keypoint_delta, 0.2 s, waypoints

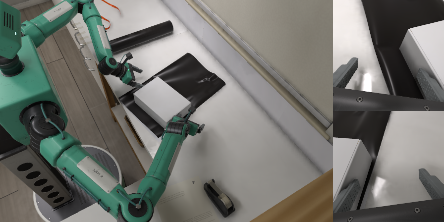R 102 1087 706, 34 67 66, 89 0 -46, 107. L -137 1085 967, 71 68 20, 26 1 -97, 107. Camera 1134, -1 82 58, 100 1 0

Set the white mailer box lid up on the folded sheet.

R495501507494497503503500500 L504500496502496494500499503
